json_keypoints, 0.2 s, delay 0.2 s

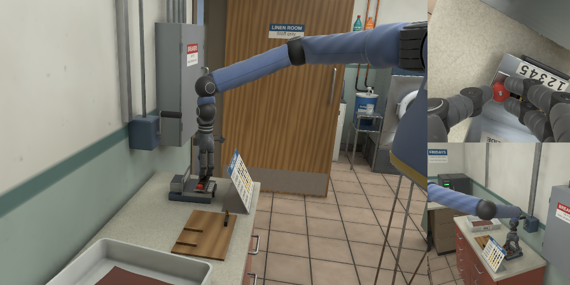R 683 -615 84, 1 0 -100, -22 98 0, 13, tips 0 -18 176, 15 16 177, -15 17 178. Camera 676 745 650, -2 -95 -30, -100 1 3
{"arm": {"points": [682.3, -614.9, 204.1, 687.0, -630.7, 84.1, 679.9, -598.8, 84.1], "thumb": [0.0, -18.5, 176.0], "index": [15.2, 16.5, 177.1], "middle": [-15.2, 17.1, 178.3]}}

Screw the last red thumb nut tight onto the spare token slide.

{"arm": {"points": [680.0, -614.0, 204.4, 676.0, -622.5, 84.3, 686.9, -605.4, 84.5], "thumb": [0.0, -8.1, 172.1], "index": [15.2, 10.1, 174.8], "middle": [-15.2, 7.3, 174.3]}}
